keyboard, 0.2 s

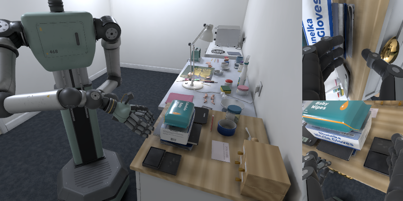R -23 451 660, 85 50 15, 10 13 -99, 126, tips 0 -75 145, 23 74 147, 0 74 147, -23 74 147. L -16 568 788, 85 43 -32, -40 90 15, 32, tips 0 26 145, 23 -24 147, 0 -24 147, -23 -24 147. Camera 611, 0 48 88, 100 0 0

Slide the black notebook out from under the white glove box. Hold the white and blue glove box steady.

R> d26 f14 w15 i1 e2 j2 L> q1 x1
